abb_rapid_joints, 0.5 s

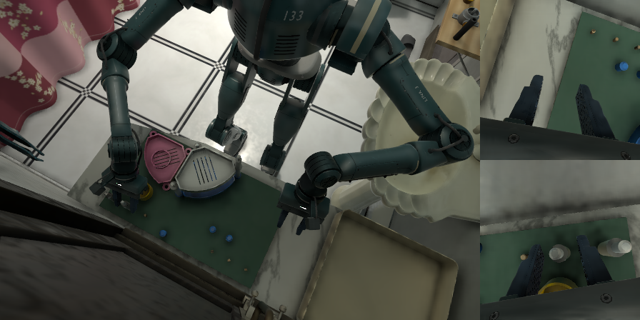R joints 60 30 -67 77 -136 66 40, 642 -170 56, 52 5 -85, 9 -100 -1, 40. L joints 72 62 -73 117 -122 80 60, 498 272 155, 47 4 -88, 9 -100 0, 40. Torso joints 370. Base. Camera 655 178 899, -33 -13 -94, -45 89 3
T_ROB_R: MoveAbsJ [60.5,29.7,-66.5,76.7,-136.0,65.7,40.2], vmax, fine, tool0;
T_ROB_R: g_MoveTo 40.4;
T_ROB_L: MoveAbsJ [71.5,61.7,-73.2,117.0,-121.7,79.8,60.4], vmax, fine, tool0;
T_ROB_L: g_MoveTo 40.5;
Set_torso [370.3];
Set_base [0.0,0.0,0.0];

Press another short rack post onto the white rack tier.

T_ROB_R: MoveAbsJ [60.2,28.8,-66.9,75.0,-136.7,64.8,39.9], vmax, fine, tool0;
Set_base [-0.2,0.0,0.0];
